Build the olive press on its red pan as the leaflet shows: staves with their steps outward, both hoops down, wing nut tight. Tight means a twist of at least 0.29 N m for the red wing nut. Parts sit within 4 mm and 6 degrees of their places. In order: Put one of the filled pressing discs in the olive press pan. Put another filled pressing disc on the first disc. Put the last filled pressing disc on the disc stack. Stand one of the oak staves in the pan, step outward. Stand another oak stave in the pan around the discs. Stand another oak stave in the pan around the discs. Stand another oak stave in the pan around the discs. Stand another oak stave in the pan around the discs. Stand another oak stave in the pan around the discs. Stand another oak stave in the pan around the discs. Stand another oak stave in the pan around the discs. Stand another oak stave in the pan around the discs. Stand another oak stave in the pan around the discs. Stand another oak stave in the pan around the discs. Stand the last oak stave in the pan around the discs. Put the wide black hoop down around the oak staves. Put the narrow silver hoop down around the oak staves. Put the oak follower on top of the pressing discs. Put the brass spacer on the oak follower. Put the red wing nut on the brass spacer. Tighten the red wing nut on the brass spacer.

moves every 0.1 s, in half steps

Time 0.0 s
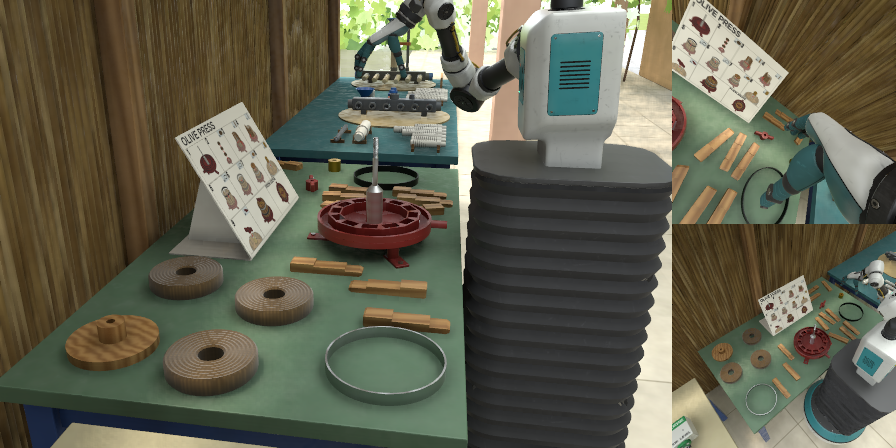C520 R526548664500600500401500516096t515488623i521606624m504606625r487607622l472604602e592563688

R498496496
Rt500499499i500502499
Rt500492497i500509496m500505498r500503499
Rt498485492i500517490m500514492r500510495l499505497
R501496496t499480487i500522485m500518487r500514491l499511492
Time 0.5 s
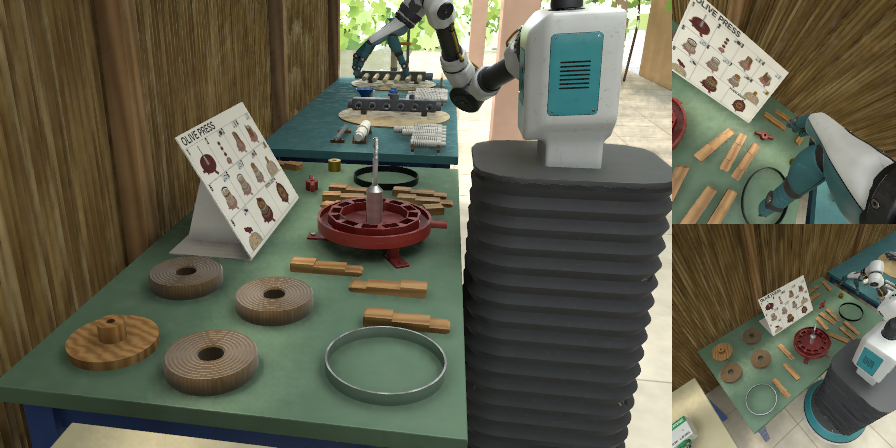C520 R526548664500600500401500516096t514477618i521616620m504616620r487613619l471607600e591563688

Rt499484487i500517487m500517486r500519485l498517485
Ri500511490m500512490
Rt501496495i500504495m500506495
Rr500504497l500504495
Rl499504495
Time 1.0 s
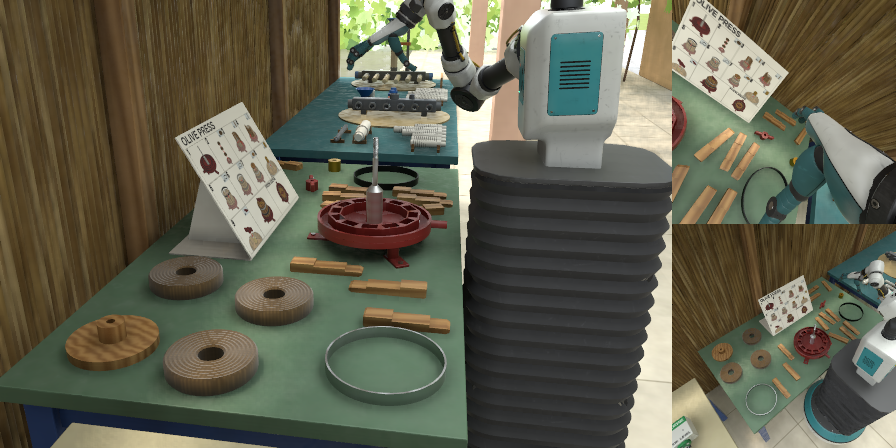C520 R526548664500600500401500516096t515464606i521629607m504630608r487630605l470621588e592562689

R495502503500502500500l499504495
R492512516500508500500
R486526532500514500500
R480538551500520500500
R475550568499526502500
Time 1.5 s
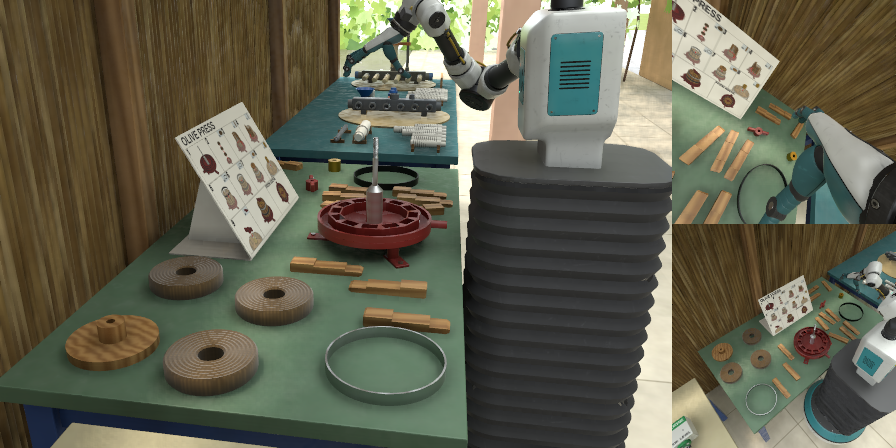C520 R523555673500600499404500527096t515464606i521630607m504630608r487631604l469624584e598562690

R470558579499530502500
R468562582499532502500
R466564581499532502500
R470560574502530501500
R474550562502524501500
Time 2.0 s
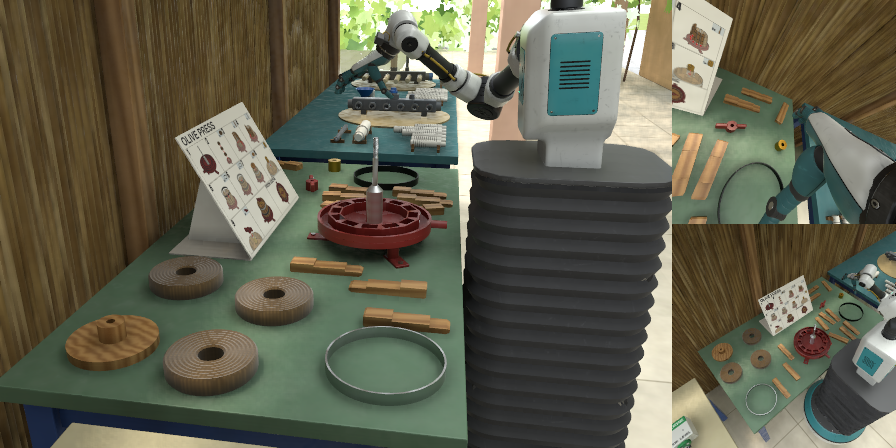C520 R516571693499600498414500551096t515464606i521630607m504630608r487631604l469624584e603569688

R483534543502518501500
R491520526502512501500
R495508512
R499502504500502500500
hold
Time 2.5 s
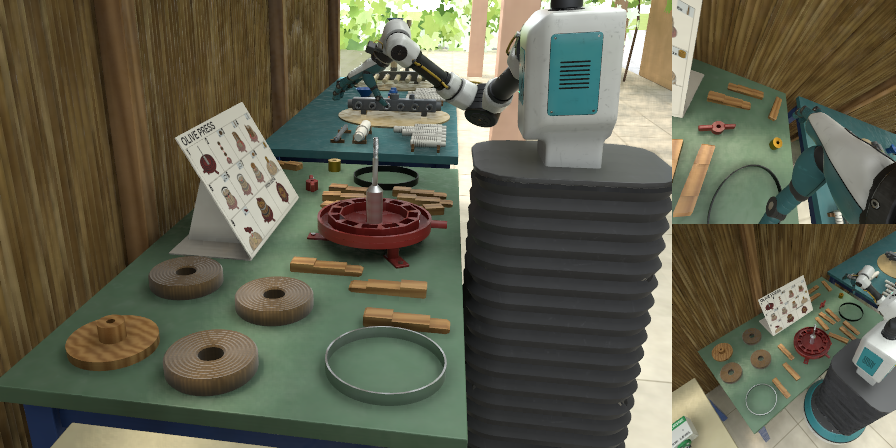C520 R514575699499600498418500557096t515464606i521630607m504630608r487631604l469624584e601573685

hold
R501496496
hold
hold
R499492494
R501492493
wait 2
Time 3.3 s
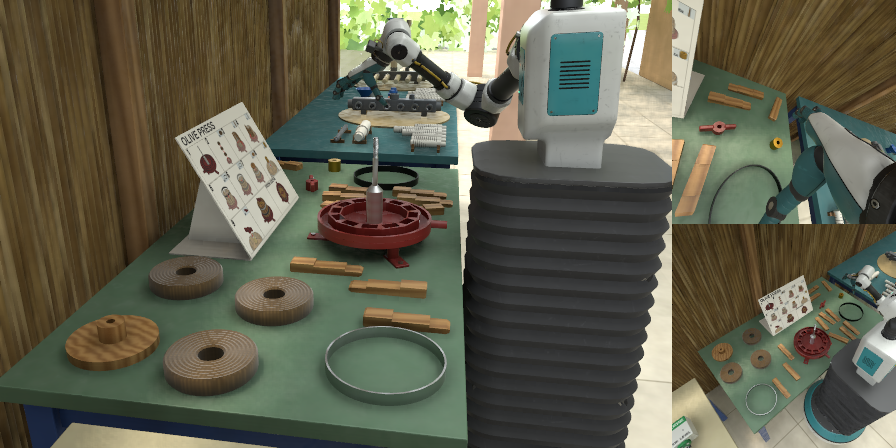C520 R514575698499600498418500557096t515464606i521630607m504630608r487631604l469624584e601573684

hold
B499501500
B496508500
B490519500
B483531500
R503488487 B478540500
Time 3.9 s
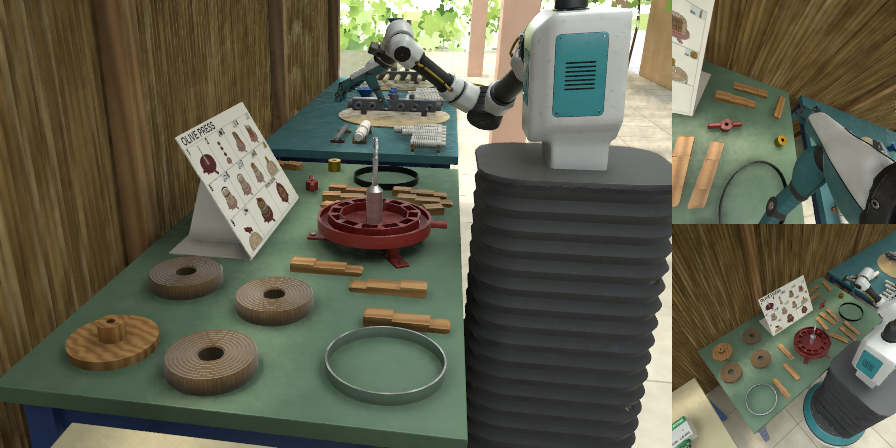C520 R516576691499600497418501557096t515464606i521630607m504630608r487631604l469624584e603573676

B476544499
B477543499
B480537500
B485528500
B491517500
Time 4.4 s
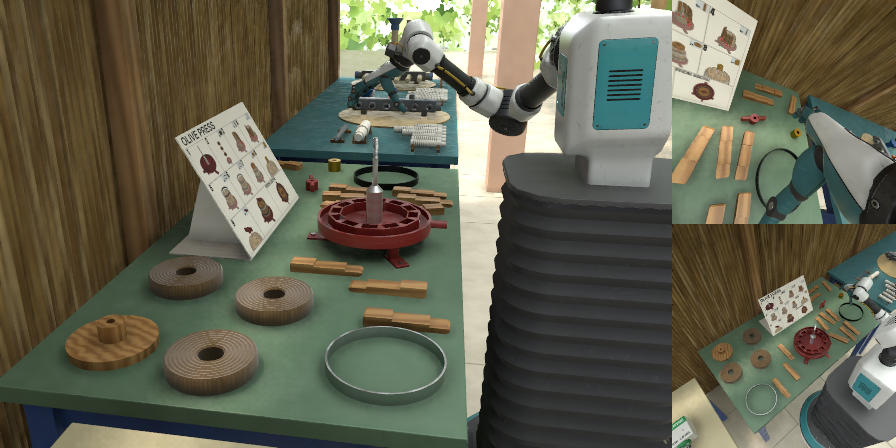C520 R524574667498600498418500557096t515464606i521630607m504630608r487631604l469624584e612573654

B498507502
B502508511
B505517524
B508528537
B510537548
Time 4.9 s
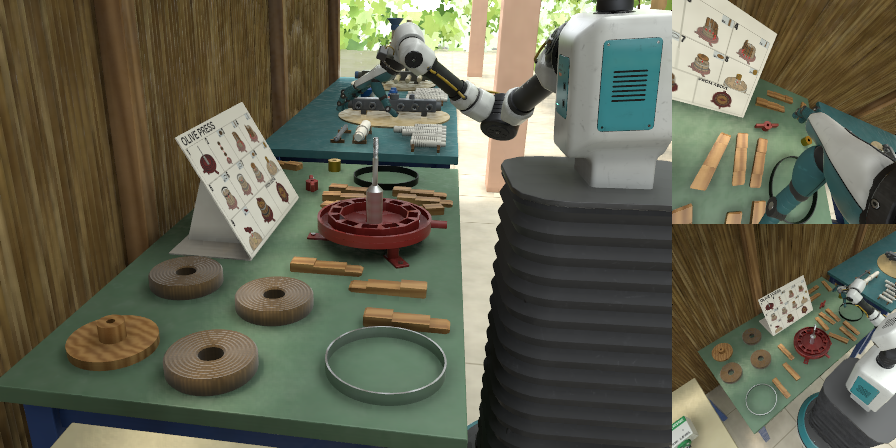C520 R514575655498600497415500552096t515464606i521630607m504630608r487631604l469624584e601573645

B511545558
B512551566
B513555572
B514557576
B514557575
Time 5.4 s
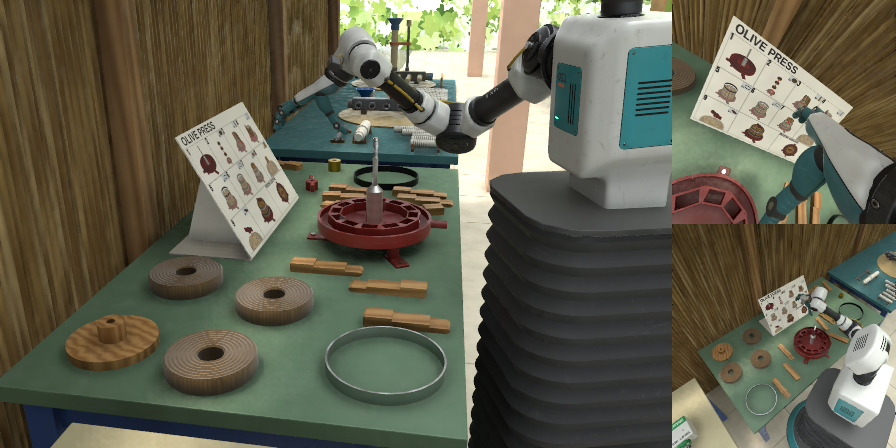C520 R479575595499600497404500529096t515464606i521630607m504630608r487631604l469624584e566573609

B513557575
B512554570
B511547562
B510541555
B509533544
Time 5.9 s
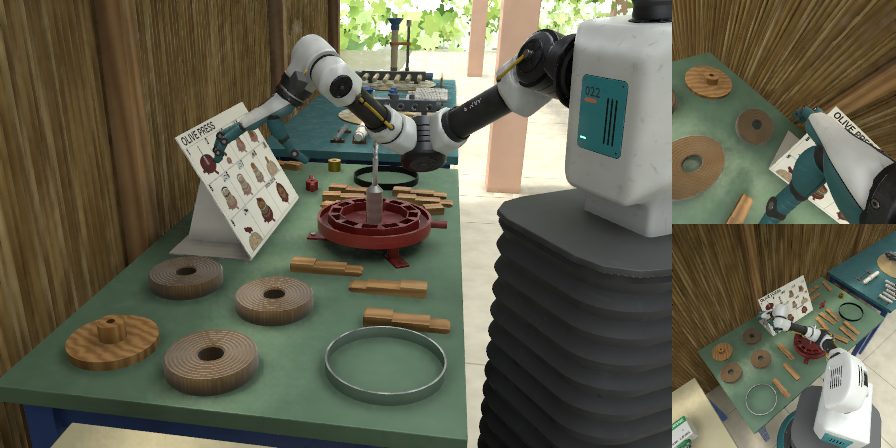C520 R461575530500600498400500504096t515464606i521630607m504630608r487631604l469624584e542572567

B507524532
B504513518
hold
hold
hold
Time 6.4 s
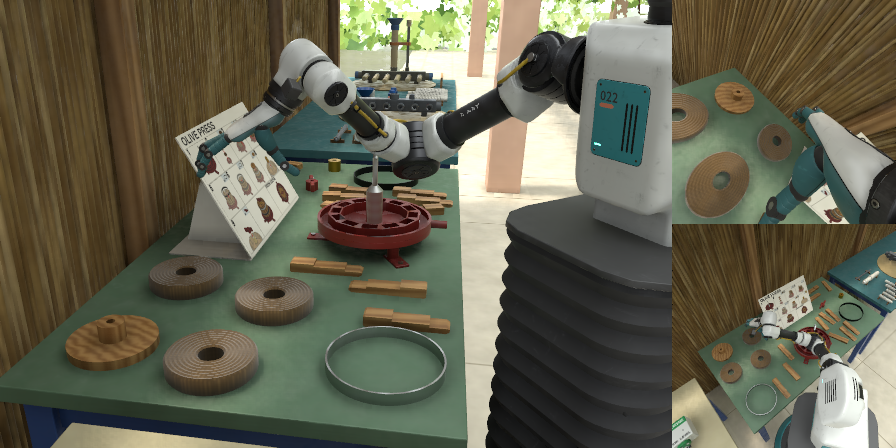C520 R459575514500600497400500498096t515464606i521630607m504630608r487631604l469624584e537572555

hold
hold
hold
hold
hold
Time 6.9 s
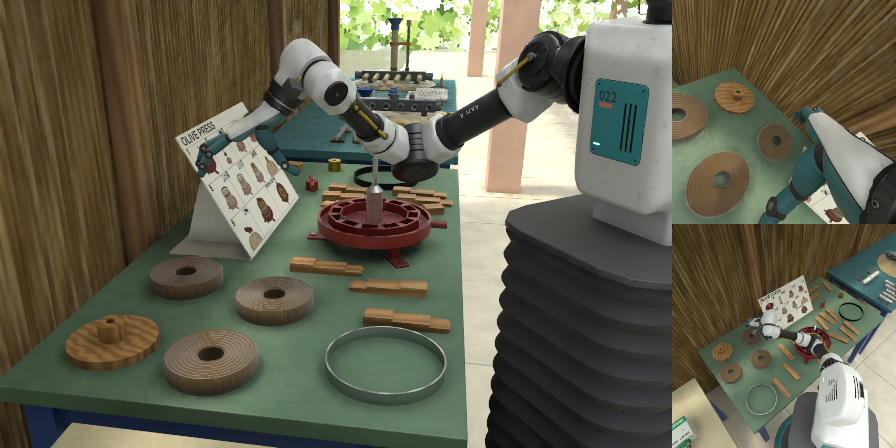C520 R459575514500600497400500498096t515464606i521630607m504630608r487631604l469624584e537573554

R492508506500504500500
R481520513500508500500
R465538523500514500500
R452550533499520502500
R440564541499526502500
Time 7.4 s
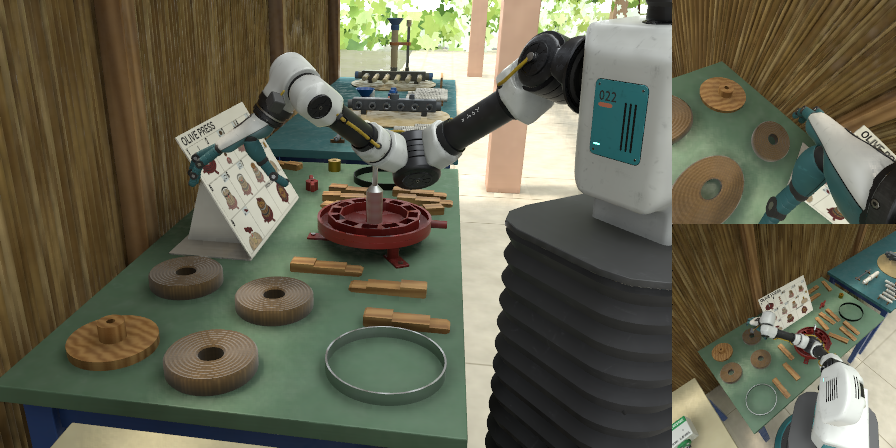C520 R452582519500600497400500507096t515464606i521630607m504630608r487631604l469624584e537577551

R432570547499528502500
R429576547499530502500
R431574549499530502500
R436568545500526503500
R444558539500524503500
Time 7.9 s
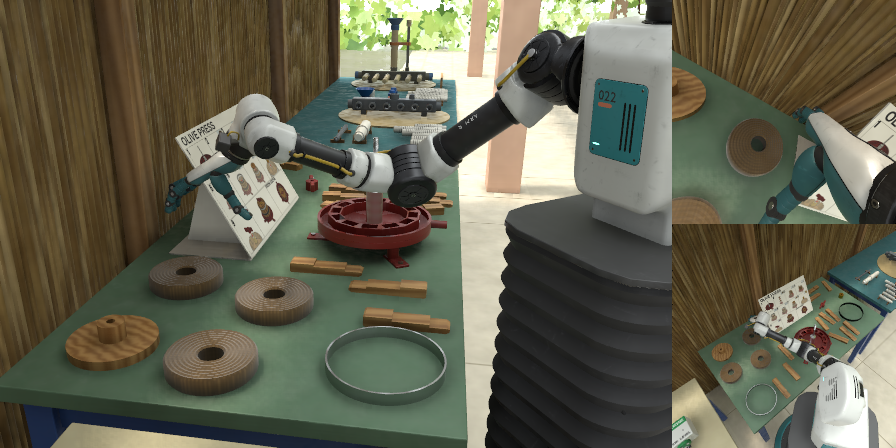C520 R434601531500600495405501531096t515464606i521630607m504630608r487631604l469624584e533581538

R457544529500518503500
R472528518500512503500
R485514511500508503500
R495504506
hold
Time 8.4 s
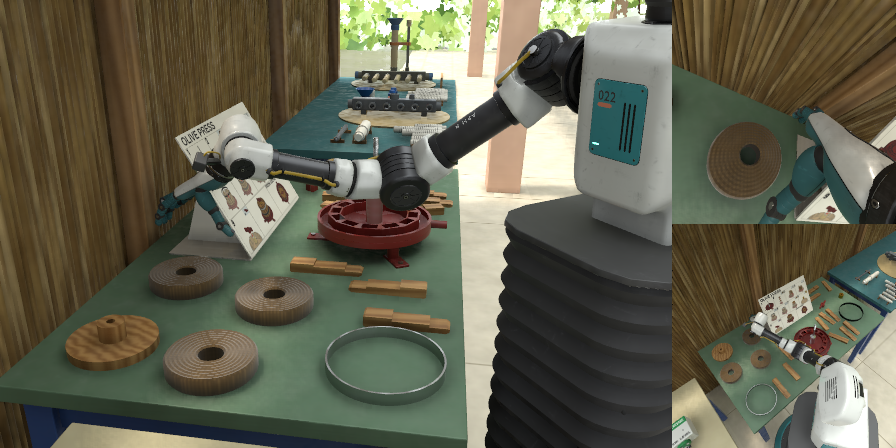C520 R427609536498600494409501541096t515464606i521630607m504630608r487631604l469624584e530580533

R502496501502500501500
R503496500
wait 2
R503510497
R503528497
R504548495
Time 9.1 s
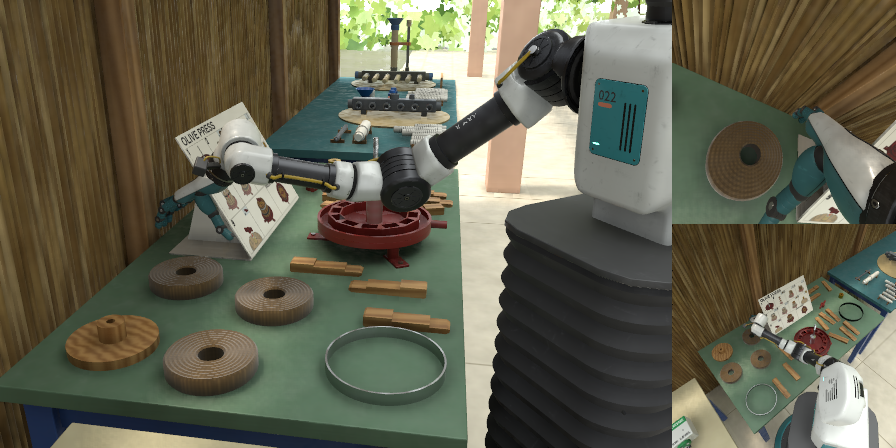C520 R427612536498600495409500541096t515464606i521630607m504630608r487631604l469624584e530580532

R504556493
R502552491
R501542493
R499532492
R499528489
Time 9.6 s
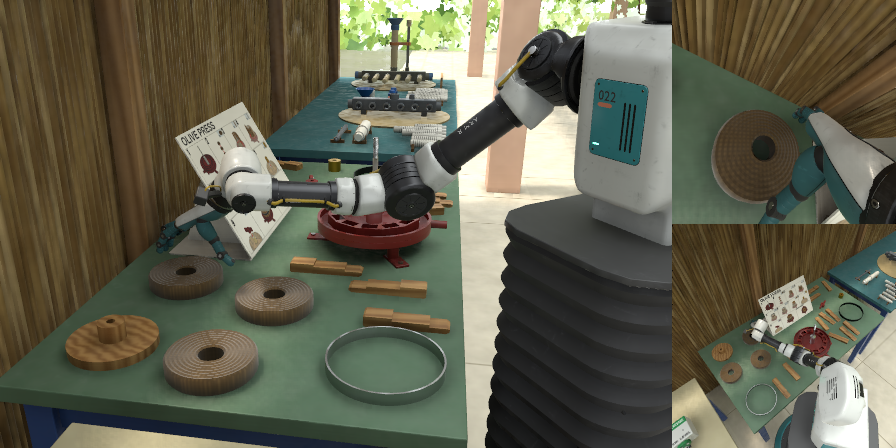C520 R427625534498600495409500540096t515464606i521630607m504630608r487631604l469624584e531583528

R499520489
R501516490
R501508496
hold
hold
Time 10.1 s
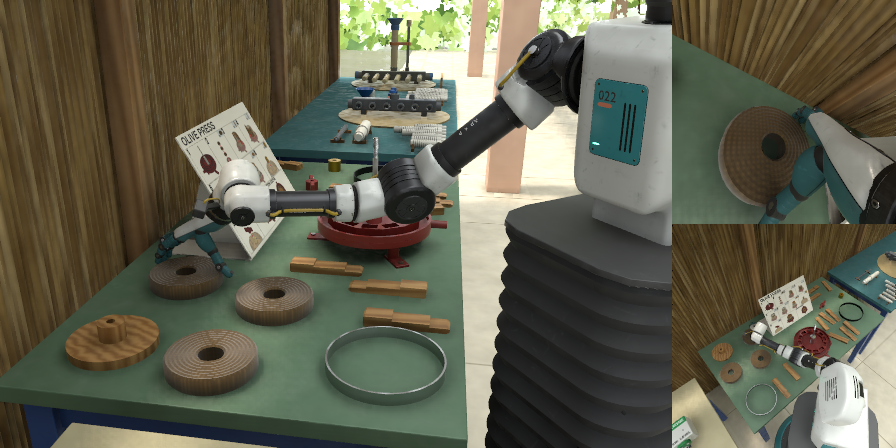C520 R426629532498600495409500541096t515464606i521630607m504630608r487631604l469624584e531584525

Rt500504504i500495504m500495504r500495505l502495506
Rt500504505
Rt500504504i500495504m500496504r500494505l502495505
Ri500496504m500496504r500493505l501495505
Rt500498498i500501500m500496504r500494504l501496504
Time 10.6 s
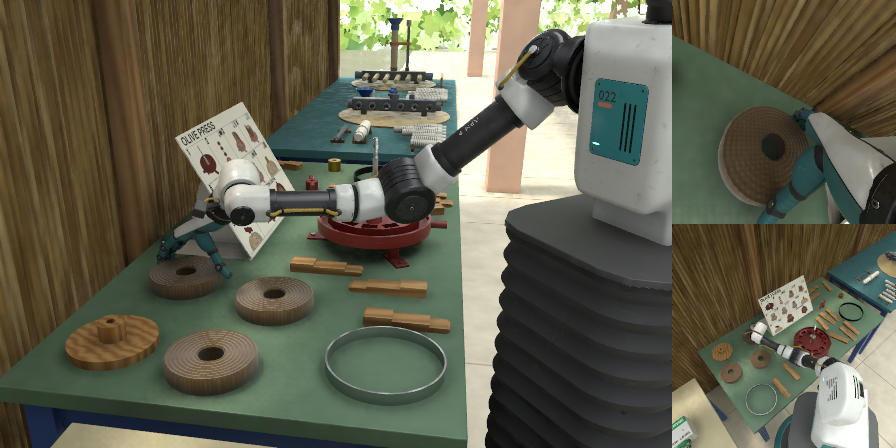C520 R426629532498600495409500541096t515467610i521625612m504624614r487622612l472617592e531584526

Ri500501499m500495504r500494504l500496503
Rm500495504r500495504l500495504
Rm500494504r500495503l500495504
Rm500494504r500495503l500496504
Rt500502501i500499500m500499500r500499500l500501500
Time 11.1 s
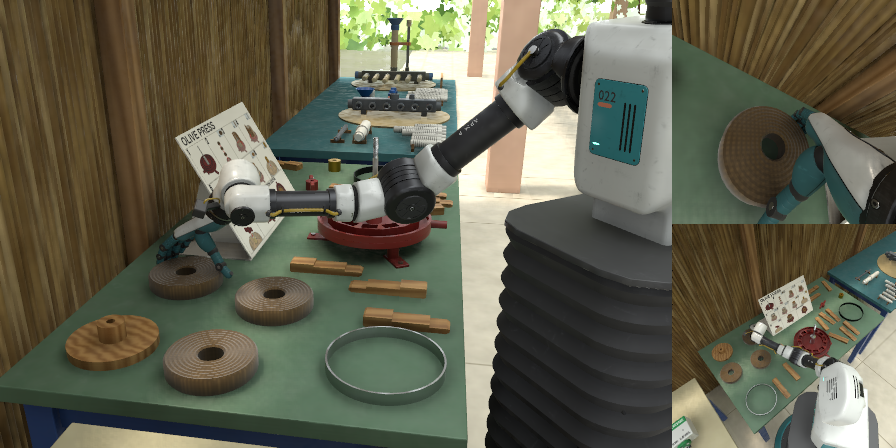C520 R426629533498600495409500541096t515465608i521626610m504618619r488614617l472610598e531584526

Rt501514508i500492504m500495500r500502499l500503498
Rt501527514i499485507m500490501r500502499
Rt502538515i499480509m500486503
Ri499479508m501485503
Rt502537510i500475510m501481505r500496502l500497502
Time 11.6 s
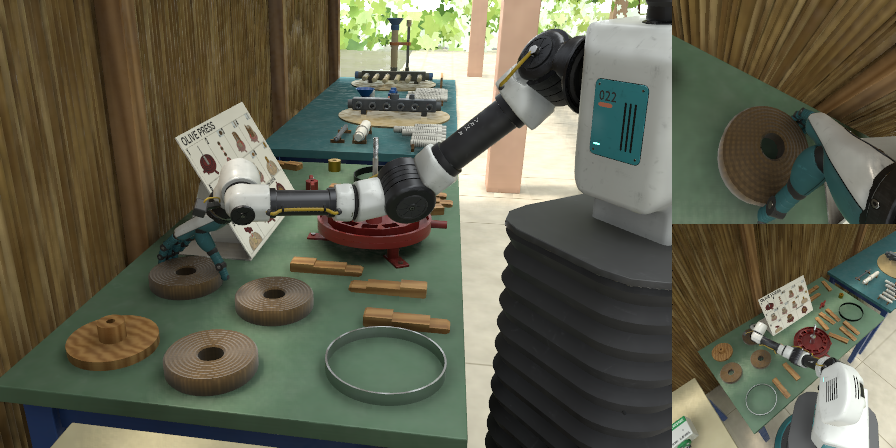C520 R426629533498600495409500540096t515475616i521623612m503616619r487616616l472613596e531584526

hold
Rr500497502
Rt501535509i499474510m501481504
hold
hold
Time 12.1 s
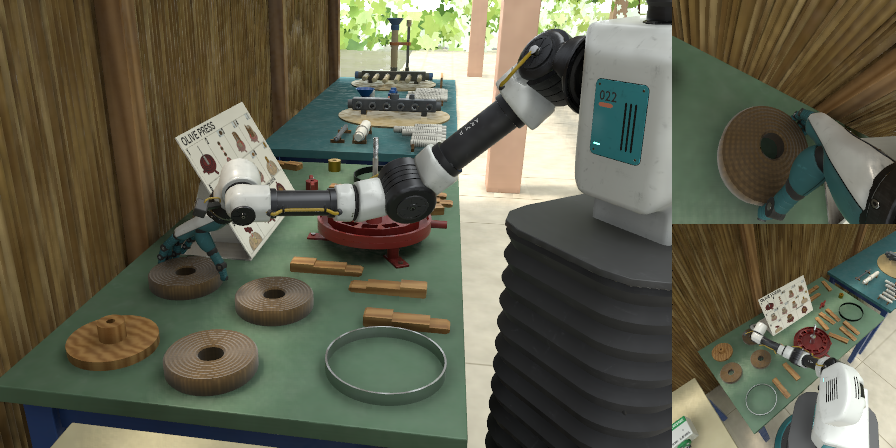C520 R426629533497600495409499541096t515477617i521623613m504616620r488613618l473607600e531584526

R501488498
R503476497t500533508i499473509m501481503
R503458500494500501500
R504442501489500504500
R506420505486496507500t498532508i498473509m501480503
